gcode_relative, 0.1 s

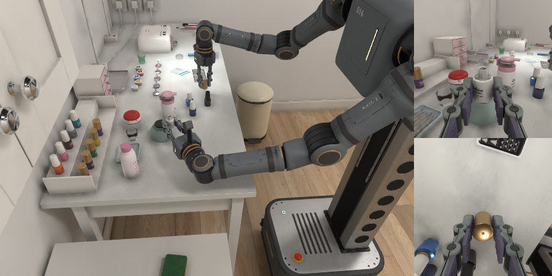R 511 -420 51, 0 0 -100, -95 -32 0, 25. L 648 -56 117, 42 -91 0, -91 -42 1, 24. Camera 594 742 746, -6 -75 -66, -100 8 1

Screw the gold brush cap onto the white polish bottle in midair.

T1 G91 G1 X0.0 Y0.0 Z0.0 A0.0 B0.0 C0.0 S0.0
T2 G91 G1 X0.0 Y0.0 Z0.0 A0.0 B0.0 C0.0 S0.1
